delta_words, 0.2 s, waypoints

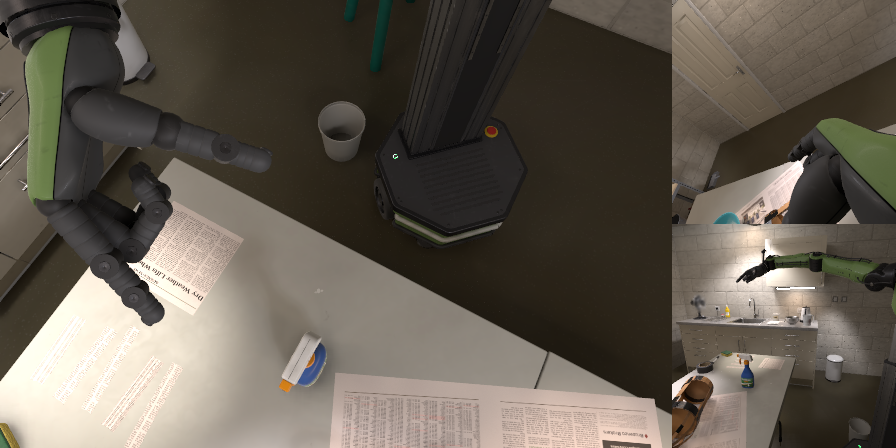R -88 273 101, 79 43 -44, -58 29 -76, 72, tips 15 -12 123, 15 106 124, 6 44 75, -10 40 66. Camera 1681, -1 93 36, 100 1 0

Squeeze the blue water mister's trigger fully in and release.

R down 26 close 1t500500500i500500500m500499500r500500501
